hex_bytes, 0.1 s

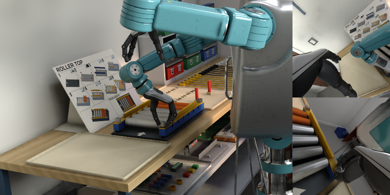R 22 553 1699, 0 100 0, 100 0 -2, 19, tips 14 28 125, 22 62 126, 4 62 126. L -26 286 1566, 0 100 0, 94 0 -33, 96, tips 15 12 123, 21 -106 124, 4 -106 125. Base. Camera 623, -2 26 97, 100 8 0

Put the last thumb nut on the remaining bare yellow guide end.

7FE806801808806A8EF4D8098207F7800800800800800800800800800800800800000800800800800800800800800800800800800
